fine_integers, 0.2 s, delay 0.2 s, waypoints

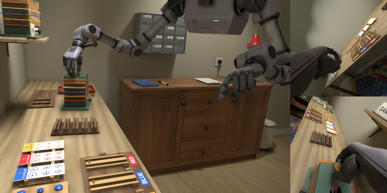R 569 -426 191, -1 -1 -100, 86 52 -2, 30, tips 15 24 124, 22 69 125, 5 70 125, -11 40 66, -27 38 59. L 472 387 220, 43 30 -85, -90 25 -36, 0, tips 32 -78 94, 26 -110 121, 5 -40 64, -11 -38 59, -27 -36 54. Base. Camera 1123 659 396, -68 -69 -26, -72 69 5
56879,-42647,19122,-15394,-27332,279,3030,1525,2393,12431,2244,6888,12520,500,6958,12511,-1130,4005,6593,-2707,3774,5935,47153,38709,22030,-16448,20090,-567,0,3237,-7822,9403,2646,-11012,12117,500,-4012,6420,-1124,-3767,5894,-2680,-3598,5437,0,0,0

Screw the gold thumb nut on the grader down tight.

56816,-42670,19311,-5198,-30936,77,2114,1525,2793,12431,2244,6538,12520,500,6664,12521,-1141,4010,6545,-2717,3780,5909,47126,38777,22028,-16449,20082,-558,0,3233,-7816,9400,2667,-10961,12096,500,-3993,6500,-1084,-3773,5885,-2694,-3597,5429,16,18,0
